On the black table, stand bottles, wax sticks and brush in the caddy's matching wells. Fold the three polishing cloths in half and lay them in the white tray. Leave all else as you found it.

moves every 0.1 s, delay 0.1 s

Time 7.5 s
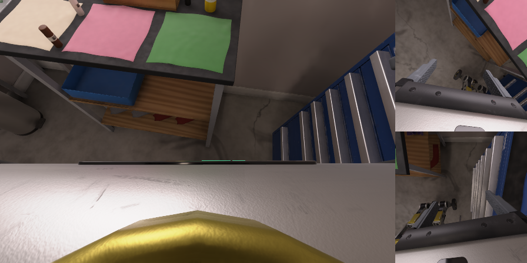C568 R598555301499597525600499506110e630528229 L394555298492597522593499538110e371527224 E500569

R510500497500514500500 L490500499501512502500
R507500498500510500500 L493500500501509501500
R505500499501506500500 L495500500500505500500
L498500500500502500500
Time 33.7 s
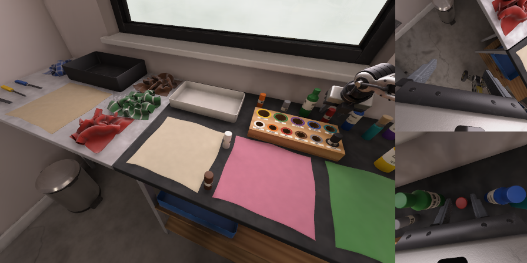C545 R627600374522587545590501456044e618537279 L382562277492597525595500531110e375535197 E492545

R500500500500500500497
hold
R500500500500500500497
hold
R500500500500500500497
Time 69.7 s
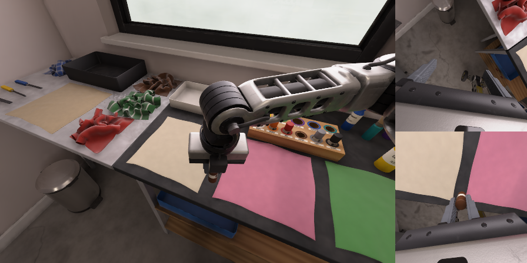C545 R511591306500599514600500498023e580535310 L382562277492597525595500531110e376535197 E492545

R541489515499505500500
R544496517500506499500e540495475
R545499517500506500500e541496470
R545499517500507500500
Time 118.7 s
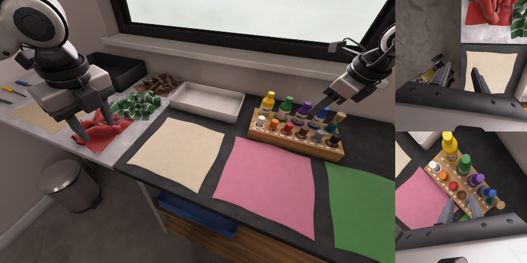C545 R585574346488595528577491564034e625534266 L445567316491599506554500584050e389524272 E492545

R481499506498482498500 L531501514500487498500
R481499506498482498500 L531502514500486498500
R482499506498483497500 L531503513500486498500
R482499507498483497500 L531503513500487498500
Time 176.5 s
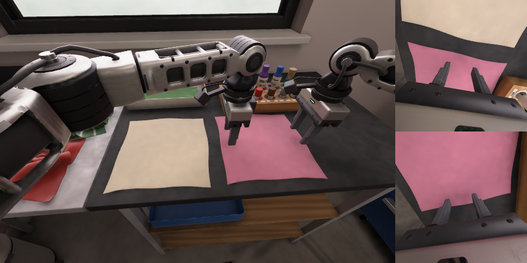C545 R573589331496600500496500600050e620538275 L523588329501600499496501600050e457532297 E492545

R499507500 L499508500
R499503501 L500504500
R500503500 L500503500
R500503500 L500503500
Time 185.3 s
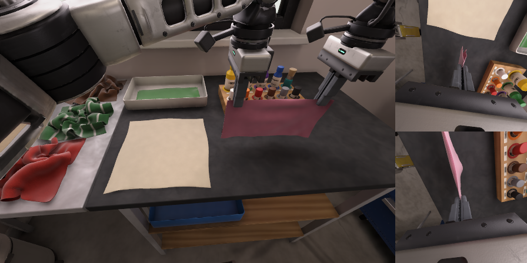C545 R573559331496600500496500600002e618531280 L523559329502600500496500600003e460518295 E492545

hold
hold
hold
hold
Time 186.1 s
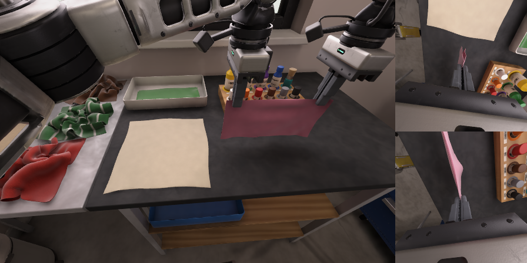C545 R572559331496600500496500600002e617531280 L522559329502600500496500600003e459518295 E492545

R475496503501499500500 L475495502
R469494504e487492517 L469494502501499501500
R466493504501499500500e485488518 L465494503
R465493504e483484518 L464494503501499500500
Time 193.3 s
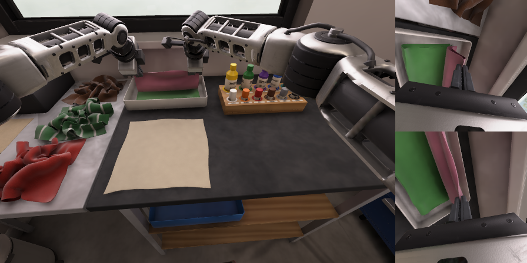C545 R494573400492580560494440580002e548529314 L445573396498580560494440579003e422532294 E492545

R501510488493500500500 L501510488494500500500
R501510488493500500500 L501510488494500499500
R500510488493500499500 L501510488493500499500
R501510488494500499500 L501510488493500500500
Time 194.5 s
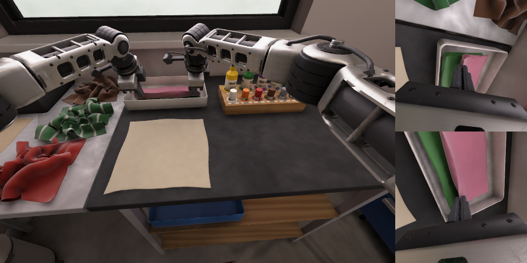C545 R496586385493593537493463593002e551533314 L446586381499593538493462592003e419535293 E492545

R500503496498500500500 L501504496498500500500
L500502498
hold
hold
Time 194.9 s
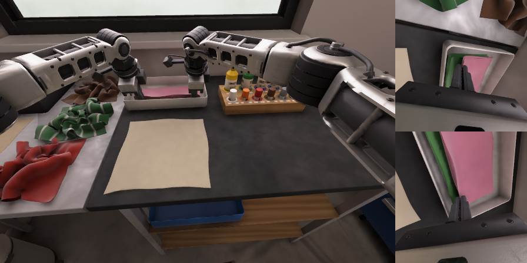C545 R496587383494594534493466594002e551534314 L446587379499594535493465594003e419536293 E492545

hold
R500500500500500500515 L500500500500500500515
hold
hold
hold
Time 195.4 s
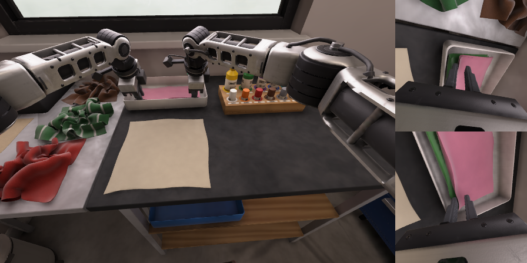C545 R496587383494594534493466594017e551534314 L446587379499594535493465594018e419536293 E492545

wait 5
R500498500 L500497500499500500500
R500494499499500500500 L500494499
R500489498 L500489499499500500500
R500485498498500499500 L499485498498500500500
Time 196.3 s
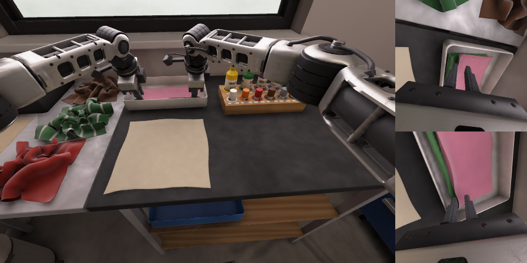C545 R496586383494594533493466594017e551533314 L446586379499594534493466594018e419535293 E492545

R500482496497500499500 L499481497497500500500
R500479494496500499500 L499480495496500500500
R500478492496500500500 L500478492496500500500
R500479491496500500500 L501479490496500499500
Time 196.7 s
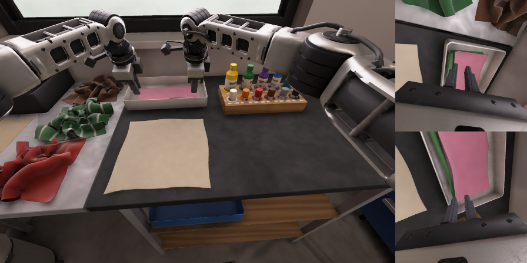C545 R496577381495596529493471595017e550529314 L446577377499596529493471595018e420531294 E492545

R501479491496500500500 L500479491496500499500
R501480491496500499500 L500480491496500500500
R501482492496500499500 L501481491496500500500
R500484493497500500500 L501484492496500500500
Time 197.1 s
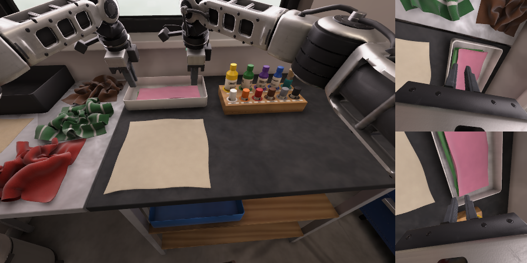C545 R496568377495597523492476597017e550524314 L446568373500597524493476597018e420527293 E492545

R500489495 L500489495
R501494497499501500500 L501493497499500500500
R500497499
hold
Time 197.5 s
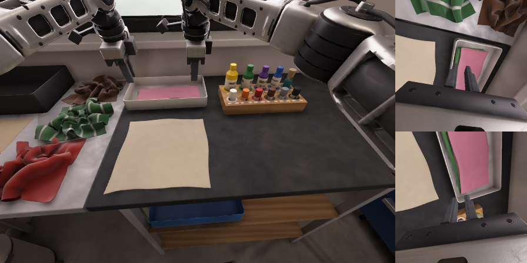C545 R496564375495598521493479598017e550522313 L446564371500598521493479598018e420524293 E492545

R500500500
hold
R500500499499500500533 L500500499500500500533
R501501495 L500501495499500500500e495497497
R501503488499500500500 L500503489498501500500
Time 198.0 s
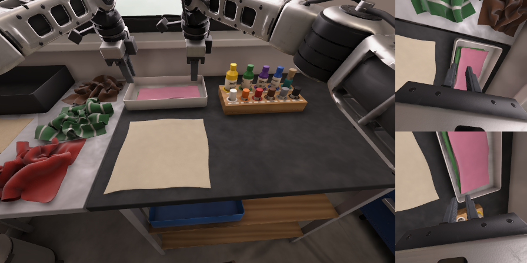C545 R496564374495598520493479598035e549522313 L446564371500598521493479598038e420524293 E492545

R503505478497500500500 L502504479497501500500
R503507468495500500500 L503507469496500500500
R504508460495501500500 L503509461495500500500
R505509454494501499500 L504510456494501499500
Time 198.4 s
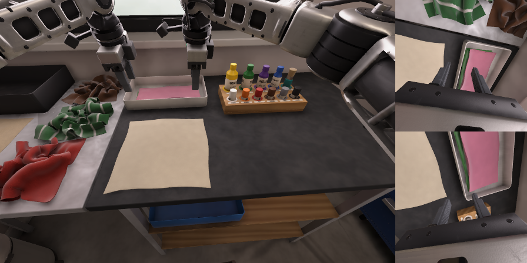C545 R497566366495599516493483598050e557523314 L447566362500599517493483598051e413524290 E492545

R505510452493501499500 L504510453493502499500e475504486
R504511452493501500500 L504510453493501500500
R505511452492501500500 L504511453492501500500
R505513453492501500500 L504514455492501499500
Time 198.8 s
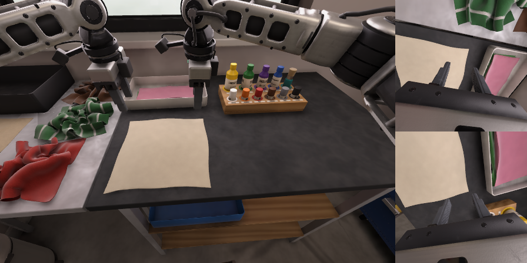C545 R499570345496600508495492599050e567525313 L449570343501600509495491600051e402527284 E492545

R504521459494501500500 L503522461494501499500
R503530467496500499500 L503530469
R502535479 L502535480498500500500
R501534490499500500500e504513499 L501533490e497512497
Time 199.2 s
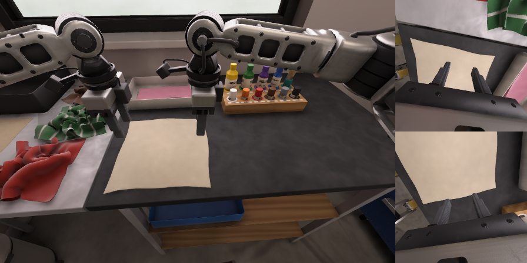C545 R501579328497600500495500600050e573530312 L451579326502600501496499600051e395532279 E492545

R500525495 L501525496
R500515497 L500515498
R500508499 L500507499
L500503500
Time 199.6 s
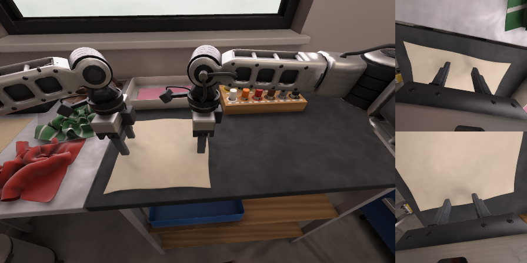C545 R502590325497600499495500600050e574535312 L451590323502600500496500600051e394536278 E492545

R500502501 L500502500
R500503500 L500503500
R500505500 L500504500
R500505500 L500505500
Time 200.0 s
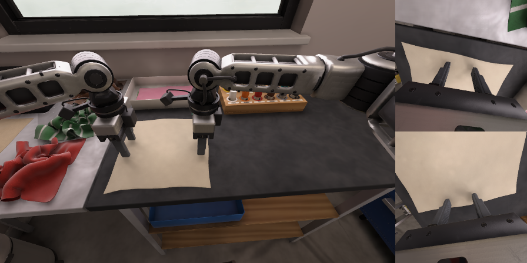C545 R502591325497600499495501600050e574536312 L451592323502600500496500600051e394537278 E492545

R500504500 L500505500
R500504500 L500504500
R500503500 L500503500
R500502500
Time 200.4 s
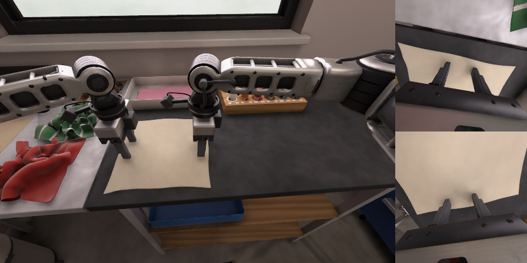C545 R502593325497600499495501600050e574537312 L451593323502600500496500600050e394538278 E492545

hold
hold
R500502500500500500495 L500502500500500500495
R500501500
R500501500500500500495 L500502500499500500495
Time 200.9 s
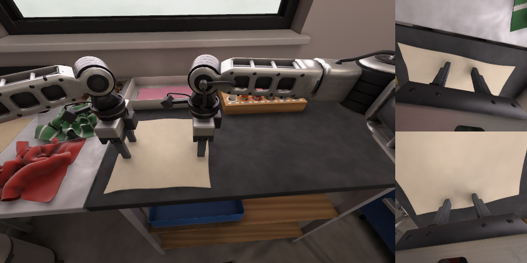C545 R502593325497600500495500600047e574537312 L451593323502600500496500600046e394538278 E492545

hold
R500501500499500500495 L500502500500500500495
hold
R500501500500500500495 L499502500500500500495
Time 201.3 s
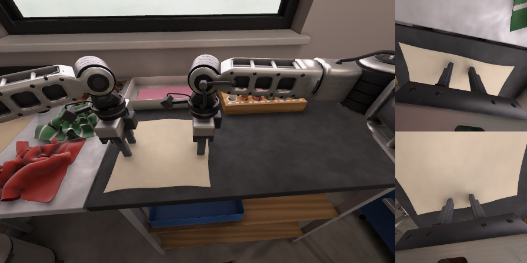C545 R502593325497600499495500600037e574537312 L451593323502600500496500600037e394538278 E492545

hold
R500501500500500500495 L500502500499500500495
hold
R500501500500500500495 L500502499500500500495
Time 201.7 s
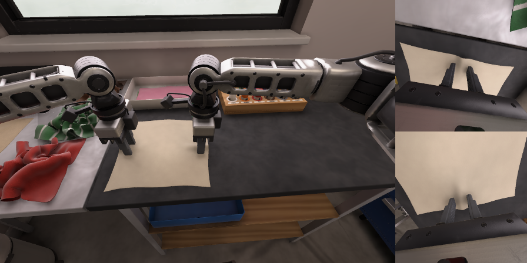C545 R502593325497600500495500600028e574537312 L451593323502600500496500600028e394538278 E492545

hold
R500501500500500500495 L499502499500500500495
hold
R500501500499500500495 L500502500499500500495
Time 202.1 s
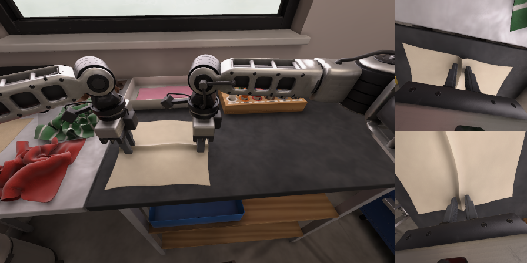C545 R502593325497600500495500600019e574537312 L451593323502600500496500600018e394538278 E492545

hold
R500501500500500500496 L500502500500500500496
hold
R500501500500500500497 L499502500500500500497
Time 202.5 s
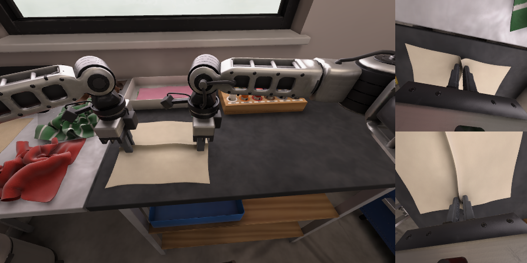C545 R502593325497600499495500600010e574537312 L451593323502600500496500600010e394538278 E492545

hold
R500501500500500500497 L499502500499500500497
hold
R500501501 L500502500500500500500
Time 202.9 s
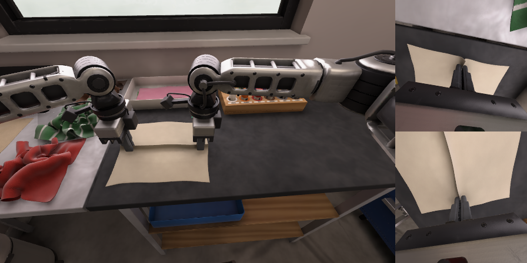C545 R502593325497600500495500600003e574537312 L451593323502600500496500600002e394538278 E492545

hold
hold
R500501501500500500504 L499502500500500500504
hold
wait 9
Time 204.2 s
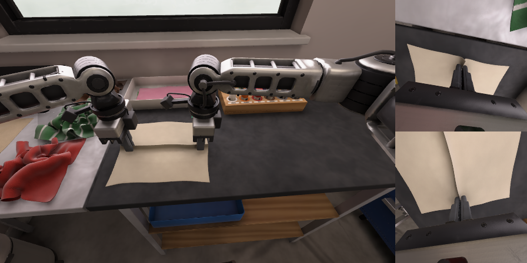C545 R502593325497600499495500600003e574537312 L451593323502600500496500600002e394538278 E492545

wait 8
R500500501 L500500500
R500498501 L500498500
R500494501 L500495500
R500491500 L500492500
R500488500 L499488500
R500485500 L499485500
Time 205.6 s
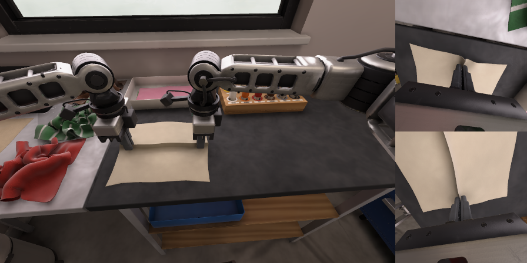C545 R502591325497600500495500600003e574536312 L451591323502600500496500600002e394537278 E492545

R500481500 L500481500
R500479500 L500479500
R500478500 L500478500
R500477500 L500478500
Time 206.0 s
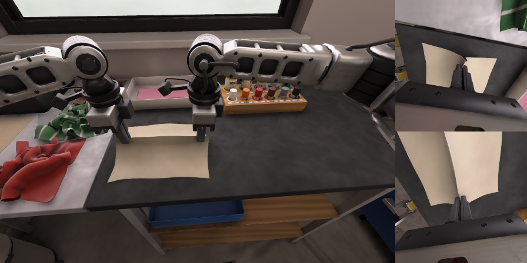C545 R502583325497600500495500600003e574532312 L451584323502600500496500600002e394534278 E492545

R500477500e500494500 L500477500e502486501
R500477500e497488500 L500477500
R500478500 L500477500
R500477500 L500477501
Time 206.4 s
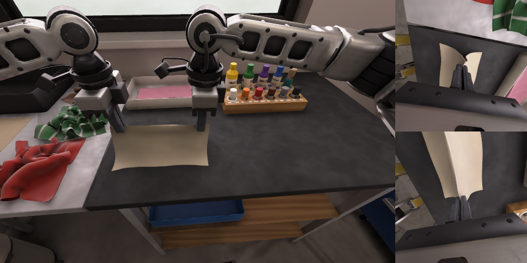C545 R502573325497600500495500600003e574527312 L451573323502600500496500600002e394528278 E492545

R500479500 L500479500
R500480500 L500480500
R500482500 L500483500
R500485500 L500486500
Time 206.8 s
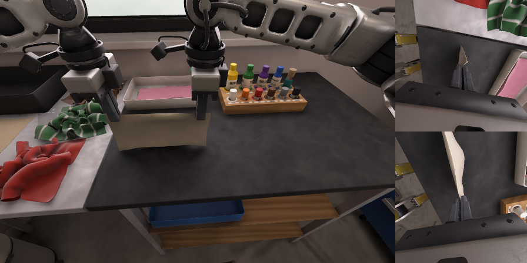C545 R501564325497600500495500600003e573523311 L451564323502600500496500600002e395525278 E492545

R500489500 L500489500
R500493500 L500492500
R500497500 L500496501
R500499500
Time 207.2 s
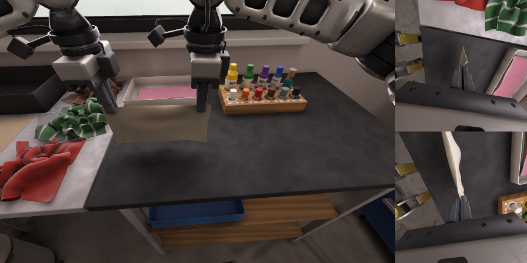C545 R502559325497600500495500600003e572520311 L451559323502600500496500600002e396522279 E492545

L500500500
hold
hold
hold
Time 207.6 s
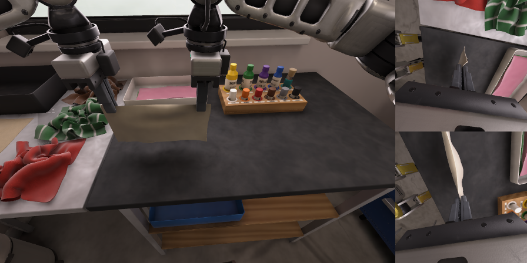C545 R501559325497600500495500600003e572520311 L451559323502600500496500600002e396522279 E492545

hold
R500498503 L499498503
R499495507501500500500 L499495507501499500500
R498491513503500500500 L498491512503499500500
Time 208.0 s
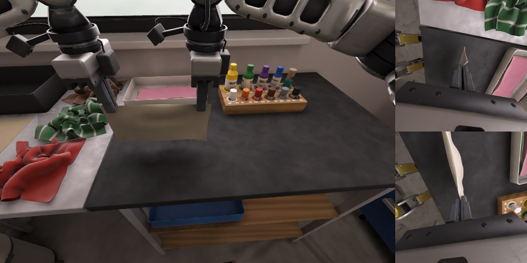C545 R501558325497600500495500600003e572520311 L451559324502600500496500600002e396522279 E492545

R497488520504499500500 L497487518504499501500
R496485525505498500500 L497484523504499501500
R496485529505499501500 L497484528505498500500
R496487531506499501500 L497486530507498500500
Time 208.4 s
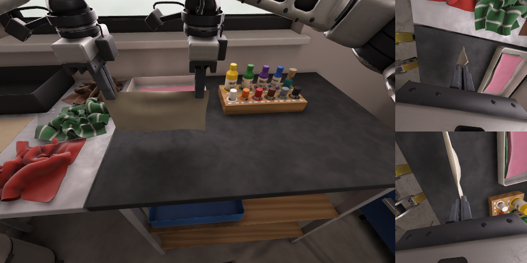C545 R500553333497600505494495600003e569517311 L450553331501600505495495600002e399520281 E492545

R496489533507499500500 L497490532508499501500
R496493534508499500500 L497493534508500501500
R497495535509500501500 L497496535509500501500e511495506
R498497535509500501500 L498498535509500500500e510496505
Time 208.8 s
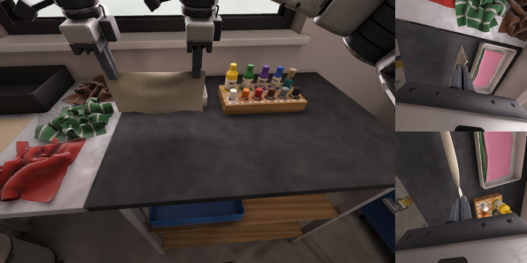C545 R498549347496599514493486599003e564515312 L448549345500599515493485599002e404518284 E492545

R498498535509500501500 L498499534509500500500
R497500535509500500500 L498501534509500501500
R498501535509500500500 L498501534509500501500
R498502535510500501500 L498501535509500501500
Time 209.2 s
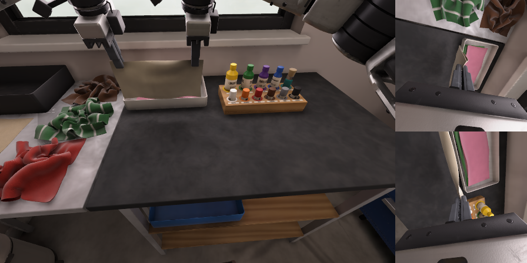C545 R497548362495596526493473596003e559514312 L447548360500596527493473596002e410517287 E492545

R498502536510500501500 L498502535510500500500
R497502536512500501500 L498503535512500501500
R497502536513500501500 L497503535513500501500
R498503536513500501500 L498503535513500501500
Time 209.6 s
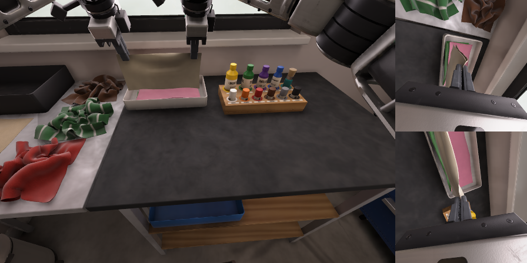C545 R496549378494591540493459591003e555515312 L446549375498591541494459591002e415518290 E492545

R498504536513500501500 L499503535513500500500
R497504535513500501500 L498504535513500500500
R497503535513500501500 L498504534513500501500
R497503531512500501500 L498503531511500501500
